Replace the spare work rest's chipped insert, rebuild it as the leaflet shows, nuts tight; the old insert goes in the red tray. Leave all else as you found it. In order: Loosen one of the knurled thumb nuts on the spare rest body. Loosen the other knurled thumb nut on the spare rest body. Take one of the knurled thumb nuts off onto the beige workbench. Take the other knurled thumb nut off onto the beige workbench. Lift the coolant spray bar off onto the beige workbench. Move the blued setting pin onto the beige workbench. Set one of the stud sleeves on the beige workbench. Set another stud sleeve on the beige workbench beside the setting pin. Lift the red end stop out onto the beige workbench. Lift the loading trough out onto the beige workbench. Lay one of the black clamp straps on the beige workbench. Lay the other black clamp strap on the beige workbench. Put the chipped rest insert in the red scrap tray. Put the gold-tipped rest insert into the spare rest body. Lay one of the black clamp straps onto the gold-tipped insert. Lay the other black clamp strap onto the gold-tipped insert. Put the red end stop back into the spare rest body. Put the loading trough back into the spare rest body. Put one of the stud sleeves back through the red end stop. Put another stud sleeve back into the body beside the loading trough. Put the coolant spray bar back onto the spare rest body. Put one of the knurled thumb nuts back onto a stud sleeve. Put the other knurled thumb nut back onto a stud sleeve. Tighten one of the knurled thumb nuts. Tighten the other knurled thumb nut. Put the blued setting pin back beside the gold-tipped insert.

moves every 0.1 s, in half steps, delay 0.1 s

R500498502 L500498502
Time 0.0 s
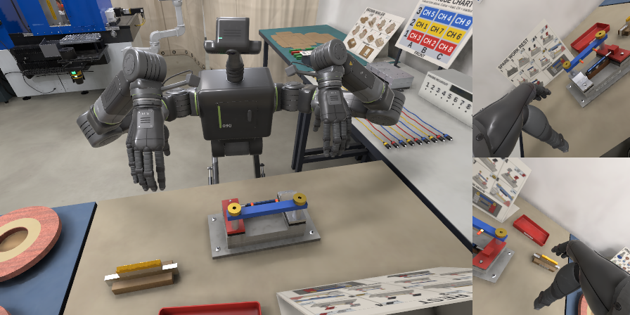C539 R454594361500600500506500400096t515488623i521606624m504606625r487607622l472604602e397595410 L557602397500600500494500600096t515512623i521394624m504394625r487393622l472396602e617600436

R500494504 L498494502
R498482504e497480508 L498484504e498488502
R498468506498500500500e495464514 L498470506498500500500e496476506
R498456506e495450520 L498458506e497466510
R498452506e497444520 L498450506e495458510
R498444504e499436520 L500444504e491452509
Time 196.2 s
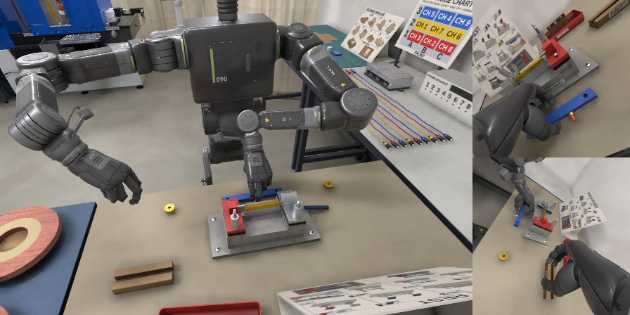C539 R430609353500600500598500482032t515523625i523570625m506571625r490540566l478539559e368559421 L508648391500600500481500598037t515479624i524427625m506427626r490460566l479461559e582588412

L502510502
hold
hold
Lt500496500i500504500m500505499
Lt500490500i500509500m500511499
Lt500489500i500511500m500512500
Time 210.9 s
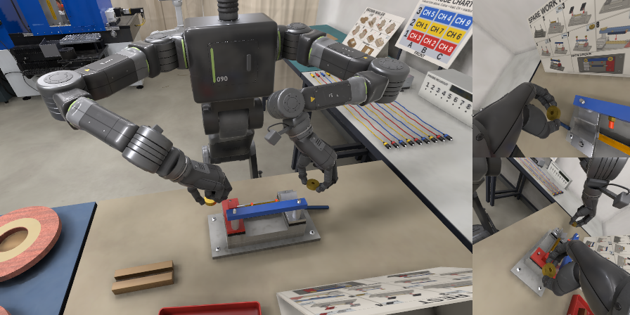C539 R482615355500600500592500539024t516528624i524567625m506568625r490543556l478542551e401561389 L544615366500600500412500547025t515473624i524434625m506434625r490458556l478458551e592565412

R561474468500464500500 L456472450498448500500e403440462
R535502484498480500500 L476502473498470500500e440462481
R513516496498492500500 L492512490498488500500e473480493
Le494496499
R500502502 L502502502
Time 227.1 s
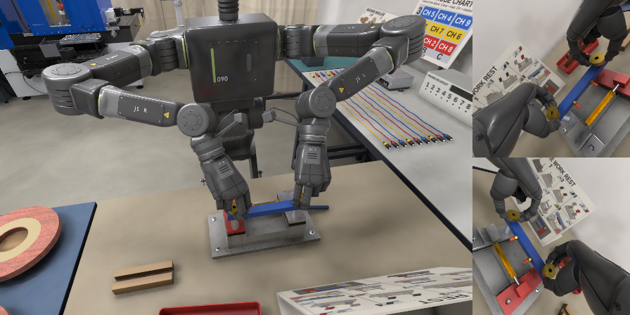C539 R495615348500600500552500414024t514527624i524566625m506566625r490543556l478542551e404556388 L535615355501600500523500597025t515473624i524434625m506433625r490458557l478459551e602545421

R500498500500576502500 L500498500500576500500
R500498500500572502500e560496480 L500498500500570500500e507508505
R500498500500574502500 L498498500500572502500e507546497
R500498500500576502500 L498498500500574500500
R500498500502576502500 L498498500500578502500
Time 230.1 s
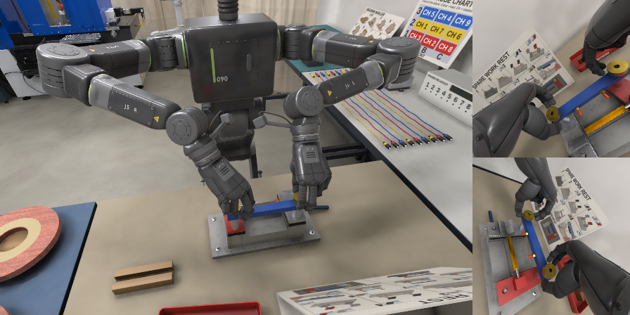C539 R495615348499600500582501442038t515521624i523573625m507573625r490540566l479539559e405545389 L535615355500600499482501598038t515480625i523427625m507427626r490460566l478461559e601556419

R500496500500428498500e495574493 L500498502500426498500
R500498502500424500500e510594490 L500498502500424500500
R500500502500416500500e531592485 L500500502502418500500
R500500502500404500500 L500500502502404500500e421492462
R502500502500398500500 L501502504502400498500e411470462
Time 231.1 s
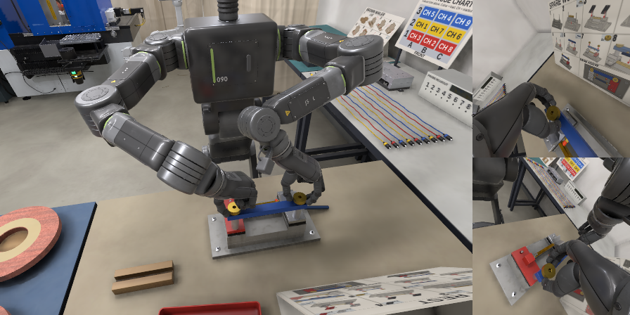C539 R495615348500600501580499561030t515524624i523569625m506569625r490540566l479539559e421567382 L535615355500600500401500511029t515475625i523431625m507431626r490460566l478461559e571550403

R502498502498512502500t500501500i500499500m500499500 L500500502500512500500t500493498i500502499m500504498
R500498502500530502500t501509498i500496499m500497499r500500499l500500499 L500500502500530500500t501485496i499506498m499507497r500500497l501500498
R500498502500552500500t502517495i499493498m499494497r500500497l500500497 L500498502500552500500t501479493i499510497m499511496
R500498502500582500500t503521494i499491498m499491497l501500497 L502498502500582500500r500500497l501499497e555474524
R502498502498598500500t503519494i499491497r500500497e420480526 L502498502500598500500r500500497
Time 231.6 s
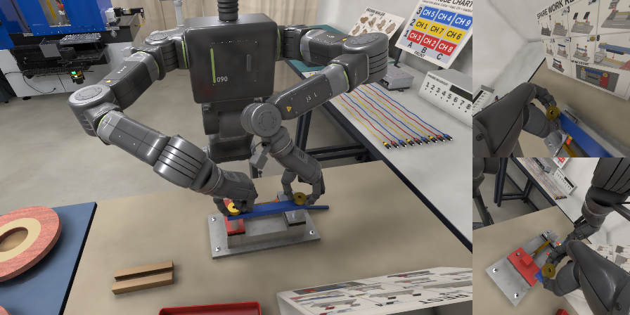C539 R495615348499600500592500539025t515527624i524567625m506567625r490540564l479539558e417567383 L535615355501600500407501536025t515472624i524433625m506433625r490460563l479461557e574549404

R501496504498596500500t503520494i499489497m500491497r500500497l501501498e437462521 L502498502500598500500t502480494r500500497l501500498
R501498504500588498500l500500498 L502498502500588502500r500500497l500500498
R502498502500584498500r500500497l500500498 L502498502500582502500
R504496503500580500500m500491497r500500497l500500498e486452508 L502498500500578500500r500499497l500500498
R502498502500576502500 L500498500500576500500e554500538
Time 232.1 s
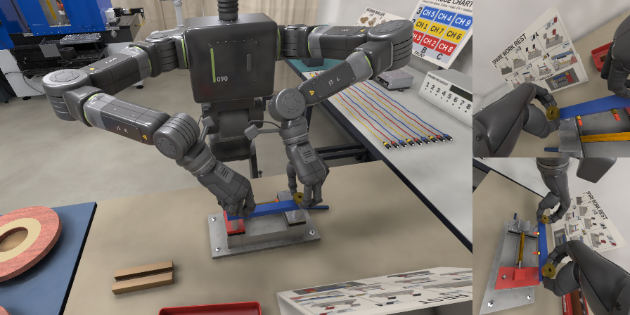C539 R495615348500600500592500462024t514527624i524566625m506566625r490540560l479539554e402559389 L535615355501600500460501592024t515472624i524433625m506433625r490460560l479460554e591545413

R502498502500578502500r500501498l500501498 L500498500500578502500r500499498l500499498
R502498502500582500500 L500498500502582502500e548500539
R502498502500588500500 L500498502502586500500r499499498e538492535
R502496502498586500500t505520494r499501499l500501499 L500498502500584500500
R502496500498580502500 L500498502500578502500t501479493m500509497r499499499l500499499
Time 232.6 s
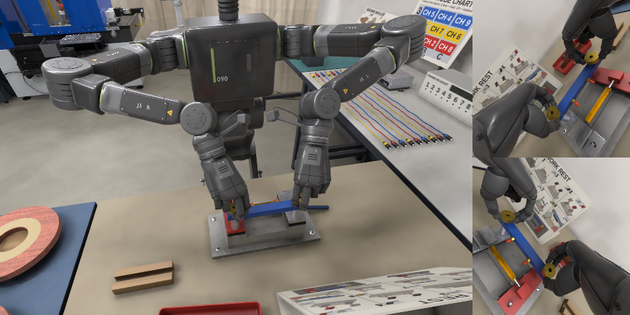C539 R495615348501600501545501410024t514527624i524566625m506566625r490541558l479540552e406552387 L535615355501600501530499595024t515473624i524434625m506434625r490458557l478459552e603545422

R502496500500572502500e560496480 L500498502500572502500
R502496500500572502500i498490497r500501499l500501499 L498498500500572502500
R502496500500574502500 L498496500500574500500e503560492
R502496500500578502500e547500486 L498496502500576500500e498584487
R502496500500580502500 L498496502500580502500e485594481
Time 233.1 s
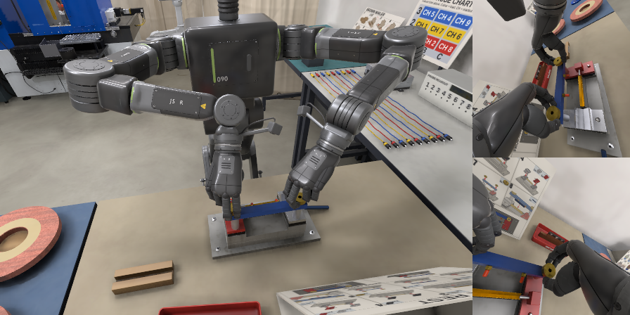C539 R495615348501600500482500402024t514527624i524566625m506566625r490542556l478542551e420552383 L535615355501600500581499558025t515473624i524434625m506434625r490458556l478458551e606551424

R502496500502594502500e587506489 L498496502500592502500
R502498500502602502500e601496493 L498496502500602500500
R502496500500592502500e589484500 L496496501500594500500
R502496500500574502500t504516496i498492498m500493498r500501500e568480504 L496496501500576500500t500484496i499507498m500507498r500499500
R500496502500550502500t502505499i499497499m500497499 L495496503500550500500t500494499i500502500m500502500
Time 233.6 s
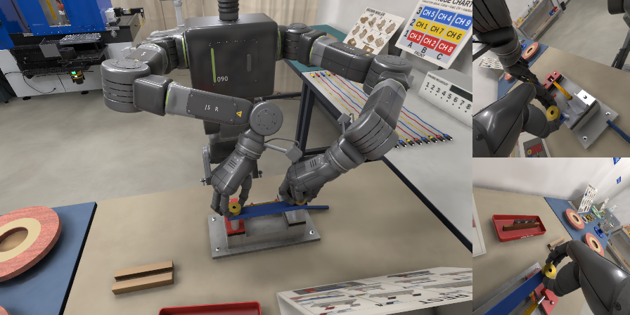C539 R495615348500600500418500442024t513527624i524566625m506566625r490542556l478542551e439552381 L535615355500600499599500485024t516473624i524434625m506434625r490458556l478458551e597566416

R500496502502528502500t500499500i500501500m500500499r500499500e530490503 L495496503500528498500t499500500i500499500m500499500r500501500
R500496502502512500500t501499500m500501500r500499500 L495496503500514498500t499501500i500499500m500499500r500501500
R500496502500504500500t501498500i500502500m500502500 Lt499501500i500498500m500498500
Rt501498500i500502500m500502500 L497498504t499501500i500498500m500497500
Rt501495500i500504500m500504500r500500501l500499501 Lt499504499i500496500m500495500r500500501l500501501
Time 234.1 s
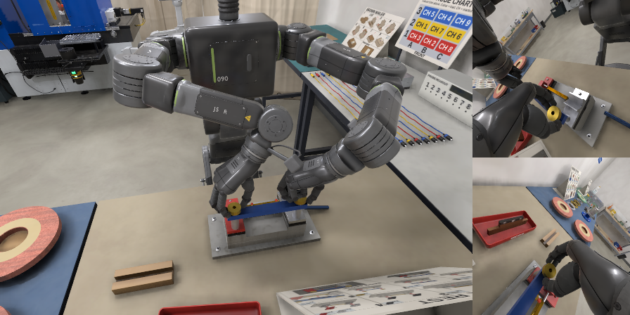C539 R495615348500600500409500458029t514524624i524569625m506569625r490542556l478542551e445549381 L535615355500600499594500467030t516476625i524431625m506432625r490458556l478458551e591566412

Rt501496500m500505500r500498503l501497503 Lt499504499r500502503l500500503
Rm500503500r500499506l500499504 Li500497500r500501506l500501504
Rr500499504l501498504 Lt499501500m500499500r500501504l501503504
R496498501r500500503l501499505 Ll501502504
Rr500500502 L497498504r500500502l501501504
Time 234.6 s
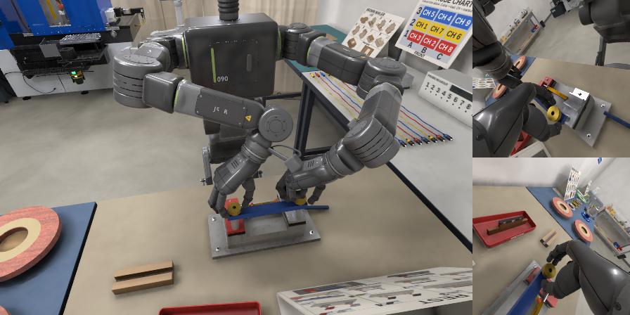C539 R495615348500600500409500458038t514520624i524573625m506573625r490540561l479539555e446549381 L535615355500600499594500467038t515480624i524427625m506427625r490460561l478461556e591566412

Rr500500502l500501503
Rr500500502l500500502 Lr500500502
Rr500500502 Lr500500502
Rr500500502 Lr500500502
R498498502500498500500 L500498502500498500500r500500502
R498498502500494500500 L498498502500494500500
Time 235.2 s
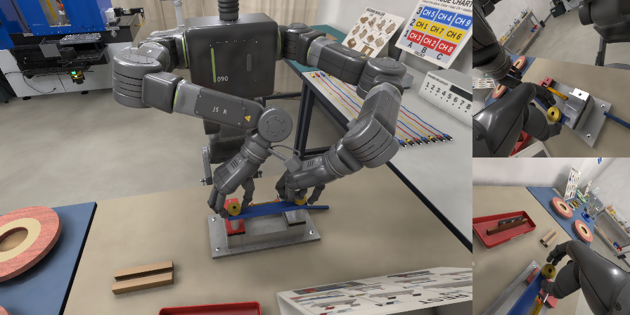C539 R495615348500600500409500458038t514520624i524573625m506573625r490540565l479539559e445549381 L535615355500600499594500467038t515480624i524427625m506427625r490460565l479461559e591566412

R498498502500482500500 L498498502500482500500
R499498504500468500500 L498498502500466500500
R499498504500442500500 L499498504500442500500
R500498502500414500500e438476503 L499498504500414500500
R498496502500400498500 L499498504500400500500e564472552
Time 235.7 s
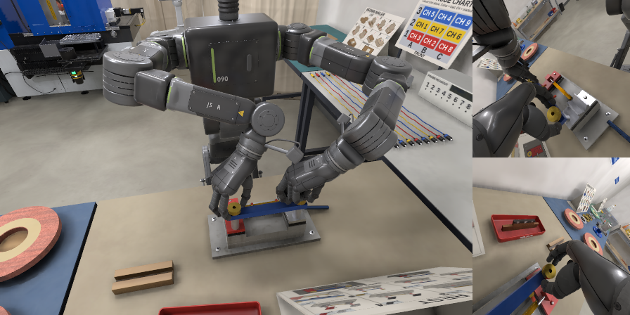C539 R495615348500600500427500432038t515520624i524573625m506573625r490540566l479539559e441548381 L535615355501600500600499498038t515480624i524427625m506427625r490460566l479461559e597566415

R497496504500406498500 L498496502498404500500
R495496503500412498500e423490511 L498496502498412500500
R496498501500416500500 L496496501500416502500
R498498500500422500500 L498498502500422502500e510476510
R500500502500424498500 L498500502500424500500
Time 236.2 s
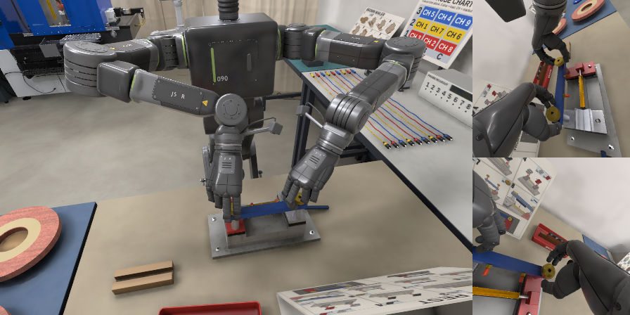C539 R495615348499600500498500400038t515520624i524573625m506573625r490540566l479539559e422543384 L535615355500600500572500570038t515480624i524427625m506427625r490460566l479461559e608557425

R500498502500422498500 L500498502500420500500e492500490
R498498502500416498500e444498520 L498496502498414500500
R498498502500412498500e454490520 L498496502498410500500
R498496500500418498500 L498496500498416500500
R498498500500426498500 L500498500500424500500
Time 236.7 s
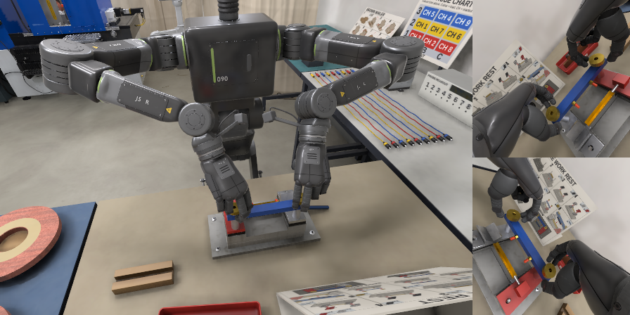C539 R495615348499600500564501424038t515520624i524573625m506573625r490540566l479539559e408543388 L535615355500600499508501600038t515480624i524427625m506427625r490460566l479461559e605556422

R498496500500430498500 L500498502500428498500
R500498500500430498500e490520500 L500498502500428498500e447496458
R500498500500426500500e493574493 L500498502500426498500
R502496500498424500500e504604489 L500498502502424500500
R497502504500416500500e523604486 L500500502502416500500
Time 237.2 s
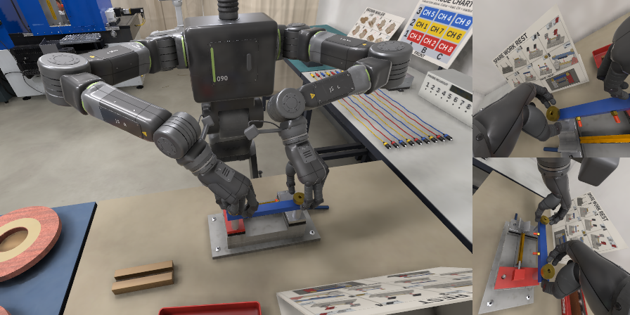C539 R495614348499600500597501476038t515520624i524573625m506573625r490540566l479539559e404550388 L535615355500600499446501584038t515480624i524427625m506427625r490460566l479461559e593556413

R500500502500404500500 L499500504502404498500e420490461
R502496502500398498500 L501496504500400498500e415458465
R504496503500410498500 L502496502500412498500e422458472
R501500504500432500500t500504500i500496500m500496500 L502498502500434500500t500496500i500504500m500505500e440470481
R501496504500458502500m500495500e546504490 L502496502500458500500i500505500
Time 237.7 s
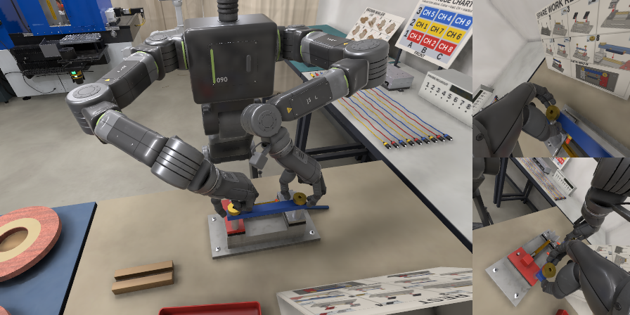C539 R495615348501600501586499551038t515520624i524572625m506573625r490540566l479539559e416566383 L534615355500600500403500523038t515480624i524427625m506427625r490460566l479461559e575552404

R501498504500480502500t500504500i500496500 L501496504500480500500t500496500i500505500m500505500
R502500502500498502500t500503500i500496500m500495500 L499498504500498500500t500496500i500505500m500500499
R500498502498512502500t500503500i500496500m500495500 L500498502500512500500i500502500m500499500
R500500502500530500500t500500501i500499500 L500500502500530500500t500496500i499500500
R498500502500552500500t501506499i499498499m500498499 L500498502500552500500t500499500i499502500m500501500e528482511
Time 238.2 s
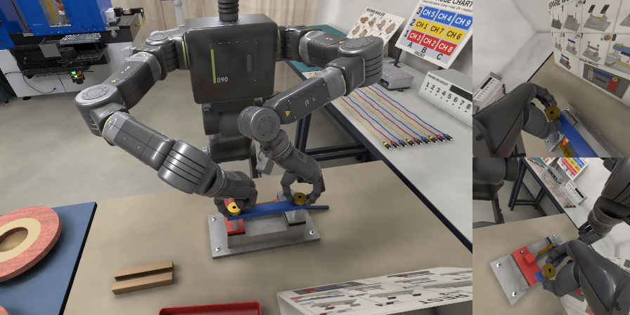C539 R495615348500600500582500557027t514525624i524567625m506567626r490540566l479539559e421566382 L535615355500600500401500516028t515474624i524432626m506430625r490460566l479461559e571551403

R498500502500582500500t502514496i499494498m500495497r500500498l500500498 L500498502500580500500t500495499i499505499m500504499r500500499l500500499
R498498502498598502500t503521493i499491497m500491496r500500497l501500497e422474525 L502498502500598500500t500492498i499508498m500505498r500500497l501500497
R500496502498596500500t502519494i499490497m500490496r500500497e437444521 L501498504500596500500t500489497m500506498
R502496502498586500500i498489497m500489496r500500497l501501497e465414516 L501498504500586500500t500487496i499507498m500506498r500500497l501499497e565488536
R500496502500580500500r500500497e486410512 L501498504500578500500t500485496i499508498m500507498r500500497l501500497
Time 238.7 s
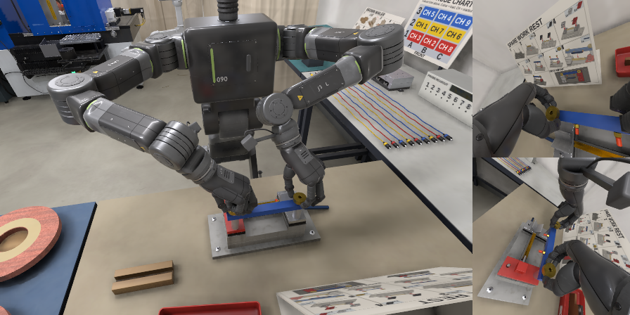C539 R495615348499600500600501490024t515528624i524567625m506567625r490540563l479539557e406561387 L534615355501600500435501576025t516473624i523434625m506432625r490460563l479461557e584546409

R500496502500574500500r500500497l500500498 L502496502500574502500t500484495i499509497m500508497l500500498
R500498502500570500500r500500497l500500498e509438506 L502498502500570502500t500482494i499511497m500509497r500500497l500500498
R500496502498570500500 L502498502500568500500l500500498
R500498502500574500500r500501498l500501498e523464498 L502496500500572500500r500499497l500499498
R500496502500578500500 L500498500500576502500t499482494l500499498e540494536
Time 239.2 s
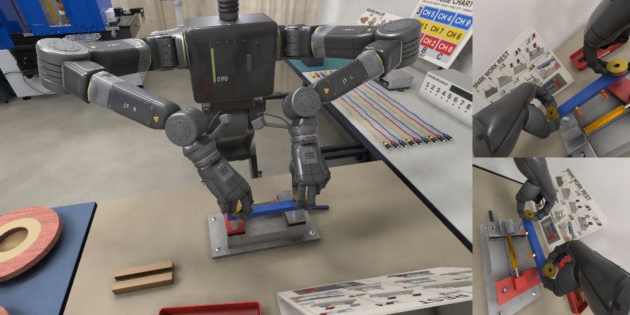C539 R495615348499600500574501433024t515527624i524567625m507567625r491540559l479540553e405543389 L534615355501600500493500600024t516472624i524434625m506432625r490460559l479460553e598545418

R500496502500580500500 L500498502502580502500
R500496500498580500500r499501499l500501499 L500496502502578500500t500481494i499509497r500499499l500499499
R500496500498574500500e553494485 L500496500500572502500e516504513
R500496502500570500500 L500496500500570502500
R500496502500572500500t503520494m499491497r500501499l500501499 L500496498500570502500i498508498r499499499
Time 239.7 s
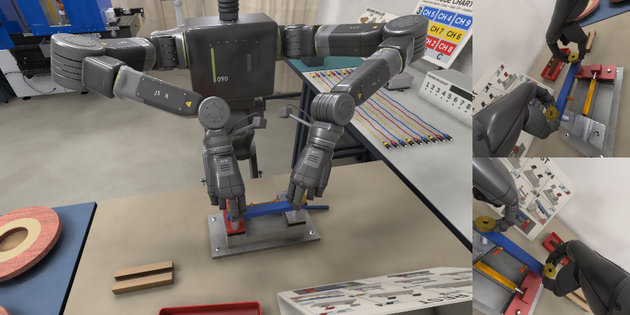C539 R495615348500600500517500401024t515527624i524566625m507566625r490541557l478541552e415540386 L535615355501600500556499583024t515473624i524435625m506432625r490459557l478459551e605545424

R498496500500574500500e567498488 L498496498500572500500e509572494
R498496502500576500500 L498496500500576502500e500596490
R498496500500580500500 L498496500500582502500e481598478
R498496500500594500500 L498496498500596500500
R498496500500600502500 L496496499500602500500
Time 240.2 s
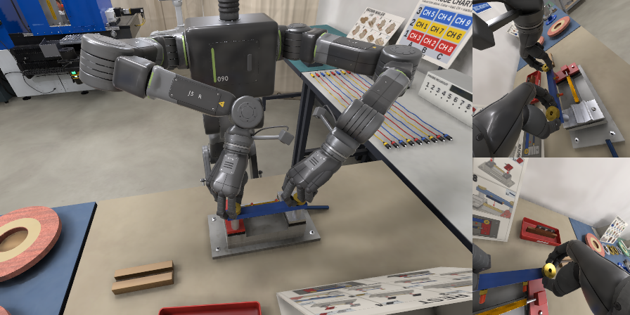C539 R495615348500600500451500413024t515527624i524566625m506566625r490542556l478542551e431540383 L535615355501600500595499530024t516473624i523435625m506433625r490458556l478459551e605562422

R498496502500588502500 L496496499500590502500
R498496502500570500500t501513497i499494499m500494498r500501500e553520499 L496496499502570502500t498487497i500506499m500505499r500499500
R498496502500544500500t500503500i500499500m500498500r500501500 L494494499502544500500t499497500i500501500m500501500r500499500
R498496502500522500500t500499500i500501500m500501500r500499500 L494494501500522498500t500501500i500499500m500499500r500501500
R498496502500504500500t501499500i500501500r500499500 L494496501500506498500t499501500i499499500m500499500r500501500
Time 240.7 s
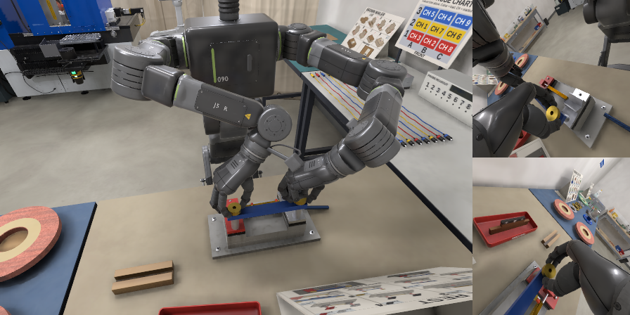C539 R495615348499600500410499456026t514525624i524567625m506567626r490543556l478542551e446545382 L535615355500600500595500469026t518475624i524434626m506433625r490457556l478459551e592568413

R498498502500488498500t501499499i500502499m500502499 L496496501500490498500t499501500i499498500m500498500
R498498502500470500500t501498500i500502500m500502500 L498498502500472498500t499501500i500497500m500497500e522492514
R498498502500450500500t501496500i500503500m500504500 L497498504500450500500t499502500i500496500m500497500
R497498504500424500500t500497500m500503500e447476503 L499498504500422500500t499502499
R497498504500402498500i500502500m500503500r500499502l500499501 L499498504500402500500t499502499
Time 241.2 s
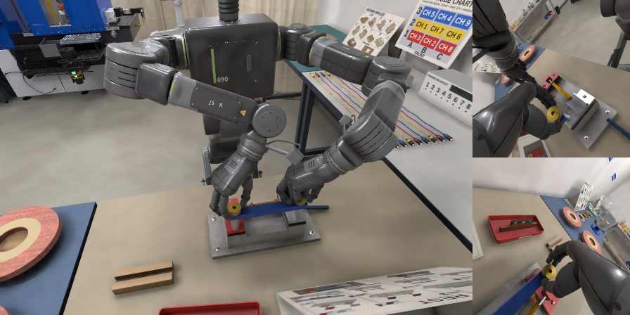C539 R495615348500600500423500436034t515522624i524570625m506571625r490542556l478542551e443544382 L535615355501600500600499493034t517478624i524430626m506429625r490458556l478459551e596566415

R497498504500402500500i500502500r500499506l501497503 L497496504500402500500i500498500m500499500r500500502l500501501e551464544
R497498504500410500500l500499504 L495496503500410500500m500499500r500501504l500501503
R498498502500416500500l500499503e429492512 L498498502498416500500t499500501m500499500
R496500499500420498500i500501500r500500502l500501504 L498500502498420502500m500499500r500501506l501501506
R498498500500422498500r500500502l501499504 L498498502500420502500l501501504
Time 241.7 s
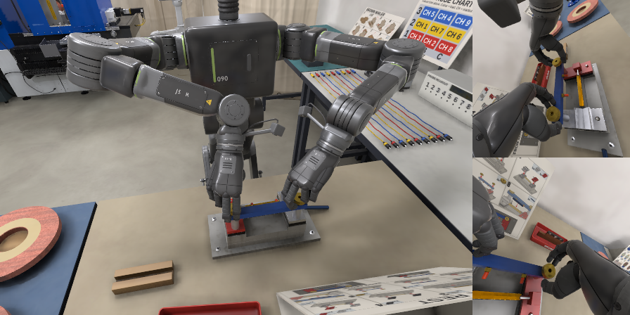C539 R495615348499600500493500400037t515521624i524572625m506573625r490541562l478540555e425540384 L535615355501600500575499566037t516479624i524427626m506428625r490459560l478460554e607558424

R498498502500422498500r500500502l501499504e436504517 L498496502500420500500r500500504l501501504e495500493
R498498502500418498500r500500502 L500498502500416500500r500500502
R498498502502414500500r500500502e454492518 L500498502498412500500r500500502
R498498502502416498500 L498496500498414500500l500500501
R498498500500426498500 L498498500500422500500
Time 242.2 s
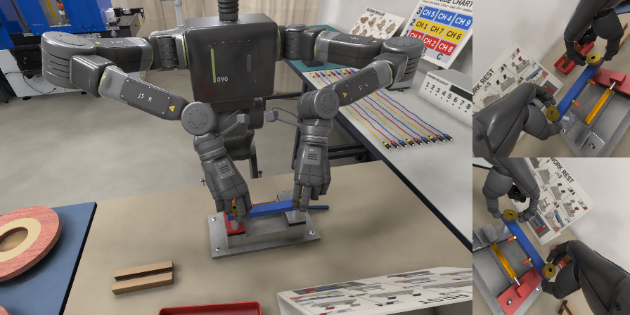C539 R495615348499600501561501421037t515521624i524573625m506573625r490540565l479539559e410540388 L535615355500600499513500599037t516479625i524427626m506427625r490460566l479461559e606557423

R498498500500432498500 L500500502500430498500
R500496500500436498500e490516500 L500498502500434498500e452496463
R502498500500432498500e487574492 L500498502500432498500
R502498500498428500500e490606488 L500498502500428500500
R497500504500424500500e504612489 L500498502500426500500
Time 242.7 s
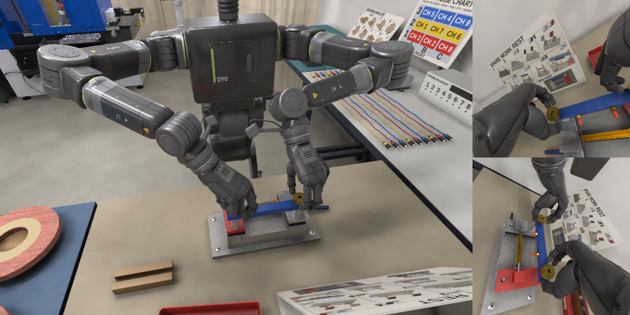C539 R495615348500600500595501469037t515521624i524573625m506573625r490540566l479539560e405546389 L535615355500600499452501588037t516479625i524427626m506427625r490460566l479461560e595556414

R498496502500412500500e535590484 L500498502502412500500e430504459
R499500504500396500500 L499500504502398500500
R502500502500400498500 L499498504500402498500e415460467
R504498503500418498500m501499500 L501498504500420498500t499498500i500502500m500501500e427442477
R501496504500446500500t500504500i500496500m501495500 L504494501500444498500t499494500i500506500m500505500e448454487
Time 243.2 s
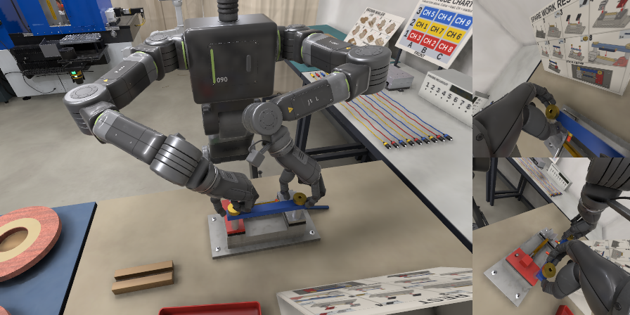C539 R495615348501600501589499545037t515521624i524573625m506573625r490540566l479539560e414566384 L534615355500600500405501530037t516479625i524427626m506427625r490460566l479461560e577556405

R501498504500468502500 L501498504502468500500e471486493
Ri500496500m500495500 L501496504500486500500t500495500i500506500m500505500
Rt500503501i500496501m499500500 Lt500498499i500502499m500501499
Rm500501500 Lt501491497i499505498m500503498r500500498l500500499
Rt500501500i500496500 Lt502483495i499508497m499507497r500500497l501500497
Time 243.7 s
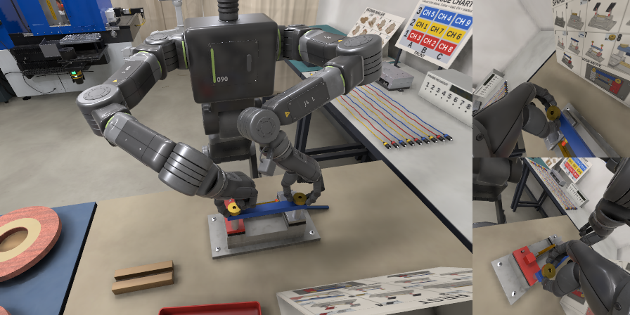C539 R495615348500600501578499562029t515525624i524568626m506569625r490540566l479539560e422566382 L535615355501600500400501509028t515474624i524432626m506431625r490460566l479461560e570549403

Rt500505499i499497499m500495499 Lt502480494i498511497m499509497r500500497
Rt501511497i499494498m500492498r500500497l500500497 Lr500500497l501499497
Rt501514496i499493497m499492497l501500497 Li498511497r500500497l501499497
Ri499493498r500500497 L502496502r500500497
Rt501514497i499491498m500492498r500500497l501501497 Lr500500497l500500498
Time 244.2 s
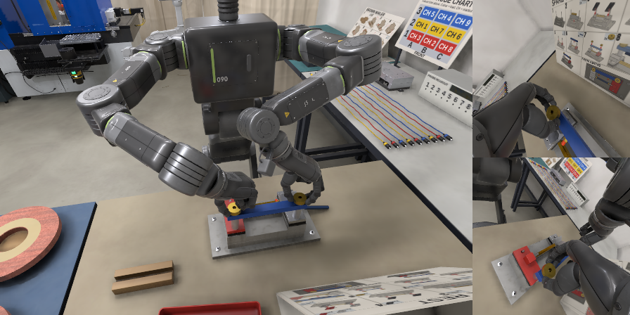C539 R495615348500600501578500562025t515527624i524567625m506567625r490540563l479539557e422566382 L535615355501600500400501509025t515472624i523433625m506432624r490460561l479460555e570550403

Lr500499497l500500498
Rr500500497l500500498
Rt501514496r500500497l500500498 Lt501481494r500499498l500499498
hold
L502496502500502500500
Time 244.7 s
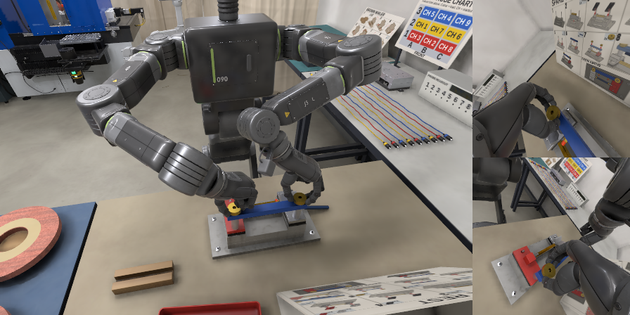C539 R495615348500600501578500562025t515527624i524567626m507567625r491540559l479540553e422566382 L535615355501600500400501509025t515472624i523433625m506433624r490459558l479460552e570550403

R499498504500504500500t501515496r499501498l500501498 L502496502500504500500r500499499l500499499
R499498504498514500500t501517495i498490497m499490497 L501496504500514500500
R500498502498530500500t501515496i499491497m499491497 L501496504500530500500
R500498502500552500500t502517495i499490497r500502499l500501499 L502496502500552500500r499499499e532480514
R500498502500580502500t502519494i498489497m500490496 L502496502500580500500
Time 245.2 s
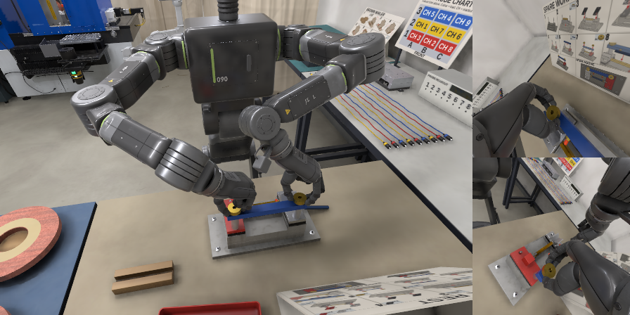C539 R495615348500600500586500550024t514527624i524566625m506567626r490541557l479541551e419567383 L535615355501600500403501524025t515472624i523433625m505433624r490458556l478458551e572549404

R500498502500598502500t503520494m500489496e424478525 L502496502500598500500
R500498502498598500500e433460525 L502496502500598502500
R500498500498592498500 L502496502500592502500
R500498502500586498500 L502496502500586500500e566494540
R500498502500582500500 L500496500500580500500
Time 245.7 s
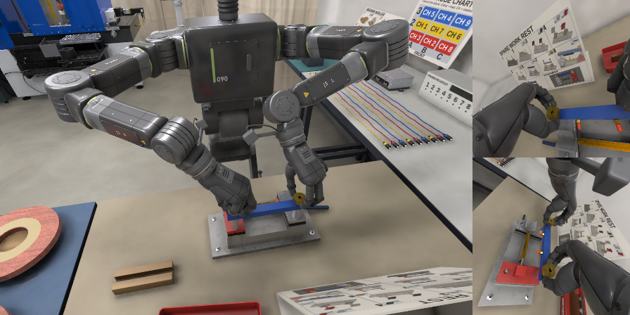C539 R495615348500600500597500475024t515527624i524567625m506566625r490543556l478542551e404560388 L535615355501600500448500586025t515472624i523433625m505433624r490457556l478458551e588544411

R500498502500578500500e496488501 L500496500500578502500
R500498502500578500500 L500496500500578502500
R500498502500586500500 L500496500500586502500e550496541
R500498500500590500500 L500496502500588502500e534486535
R500498500498584500500 L500496502500584502500
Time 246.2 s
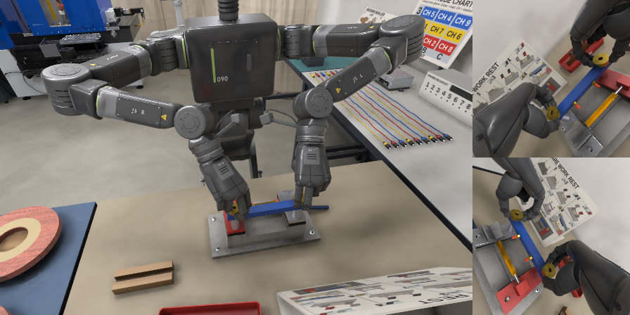C539 R495615348500600501556501417024t515527624i524567625m506566625r490543556l478542551e404556388 L535615355501600501517499599025t515472624i523433625m505433624r490457556l478458551e601544421

R500498500498576500500 L500496500500576502500
R500498502500570500500 L498496500500570502500
R498498502500570500500 L498496500500568502500t500481494m501507498r500499500
R498498500500570502500e564500485 L496496499500570500500e511564498
R498498500500572502500t501517495i499491497m500492497 L496496499498574500500e502586488
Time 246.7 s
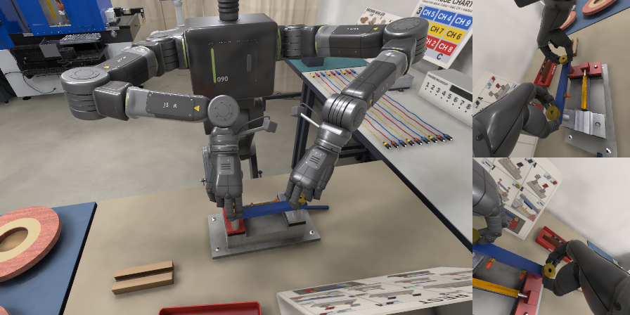C539 R495615348500600500494500400024t515527624i523566625m506566625r490543556l478542551e416557384 L535615355501600500573499569025t515472624i523433625m506433624r490457556l478458551e606546424

R498498500502576500500 L496494499500578502500e487596481
R498498502502590500500t502519495e581498488 L496496501500590502500
R498498502500600500500t502518495i499492498e594472494 L496496501500602500500
R498498502500594502500t503516496i499493499m499493498e589464500 L496494501500596500500
R497496504500578500500t503514497i499494499m499494498e568466504 L496494501500578500500t500484495i499508498m500506498
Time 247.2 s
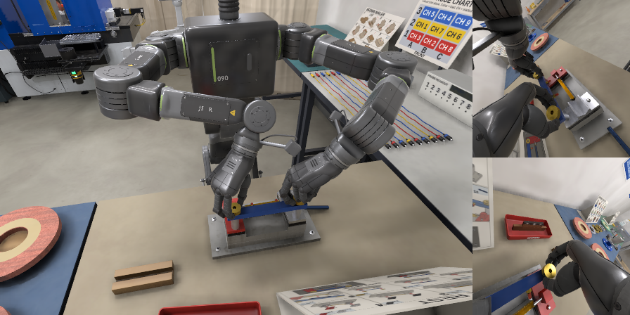C539 R495615348500600500428500431024t513526624i524565625m507566625r490543556l478542551e435555381 L535615355500600499600500500025t514472624i523433625m507433625r490457556l478458551e601564419

R498496502500550500500t501505499i499498499m500497499e546480504 L494494501500552500500t500494498i500503499m500502499
R498498502500528500500t500499500i500500499m501500500 L493494503500530498500t500501500i500499500m500499500
R497498504500508500500t500499500i500501500m501501500 L495494503500510498500t500501500
R497498504500496500500t501499500i500502500m500502500 L497496504500496498500t499501500i500498500m500498500
R498498502500478500500t501498500i500502500m500502500 L498498502500478498500t499501500i500497500m500497500
